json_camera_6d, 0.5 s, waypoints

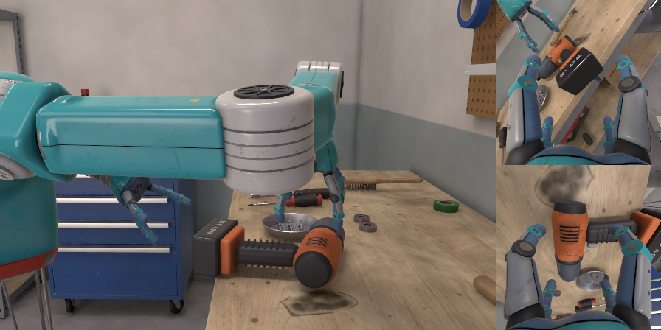R 109 73 757, -1 94 34, -53 -29 80, 118, tips 0 -66 123, 65 0 123, 0 65 123, -65 0 123. L -158 86 853, 82 49 -31, -42 12 -90, 126, tips 0 73 123, 73 0 123, 0 -73 123, -73 0 123. Camera 1247, 0 -98 -20
{"right": {"position": [0.109, 0.073, 0.757], "rotation": [-0.849, 0.171, -0.499, -0.528, -0.293, 0.797], "gripper": 0.118, "thumb": [0.000, -0.066, 0.123], "index": [0.065, 0.000, 0.123], "middle": [0.000, 0.065, 0.123], "ring": [-0.065, 0.000, 0.123]}, "left": {"position": [-0.158, 0.086, 0.853], "rotation": [0.398, -0.865, -0.305, -0.421, 0.124, -0.899], "gripper": 0.126, "thumb": [0.000, 0.073, 0.123], "index": [0.073, 0.000, 0.123], "middle": [0.000, -0.073, 0.123], "ring": [-0.073, 0.000, 0.123]}}

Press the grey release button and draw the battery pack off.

{"right": {"position": [0.053, 0.073, 0.761], "rotation": [-0.716, 0.437, -0.544, -0.695, -0.515, 0.501], "gripper": 0.103, "thumb": [0.000, -0.060, 0.124], "index": [0.055, 0.000, 0.123], "middle": [0.000, 0.056, 0.123], "ring": [-0.058, 0.000, 0.123]}, "left": {"position": [-0.143, 0.095, 0.846], "rotation": [0.408, -0.862, -0.301, -0.414, 0.120, -0.903], "gripper": 0.126, "thumb": [0.000, 0.073, 0.123], "index": [0.073, 0.000, 0.123], "middle": [0.000, -0.073, 0.123], "ring": [-0.073, 0.000, 0.123]}}
